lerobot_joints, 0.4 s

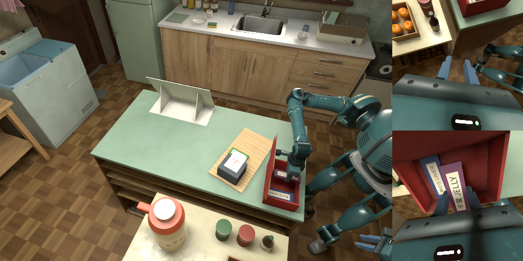R joints 100 24 -101 93 -81 83 -80, 472 -72 966, 0 0 -100, -54 -84 0, 40. L joints 83 88 -75 120 -67 68 -35, 394 288 1027, 24 -51 -83, -91 -42 0, 30. Torso joints 388. Base. Camera 1062 375 1945, -18 -65 -74, -96 28 -1
{"right_j1.pos": 99.8, "right_j2.pos": 24.2, "right_j3.pos": -100.9, "right_j4.pos": 92.7, "right_j5.pos": -81.5, "right_j6.pos": 82.8, "right_j7.pos": -80.0, "right_grip.pos": 36, "left_j1.pos": 82.5, "left_j2.pos": 87.6, "left_j3.pos": -75.3, "left_j4.pos": 120.1, "left_j5.pos": -67.5, "left_j6.pos": 67.6, "left_j7.pos": -35.3, "left_grip.pos": 27, "t1.pos": 388.2, "forward.pos": 0.0, "left.pos": 0.0, "turn_left.pos": 0.0}

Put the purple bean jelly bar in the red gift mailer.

{"right_j1.pos": 97.8, "right_j2.pos": 23.7, "right_j3.pos": -101.8, "right_j4.pos": 89.8, "right_j5.pos": -83.0, "right_j6.pos": 81.4, "right_j7.pos": -81.7, "right_grip.pos": 33, "left_j1.pos": 82.5, "left_j2.pos": 87.6, "left_j3.pos": -75.3, "left_j4.pos": 120.1, "left_j5.pos": -67.5, "left_j6.pos": 67.6, "left_j7.pos": -35.3, "left_grip.pos": 27, "t1.pos": 388.2, "forward.pos": -0.1, "left.pos": -0.2, "turn_left.pos": 0.0}
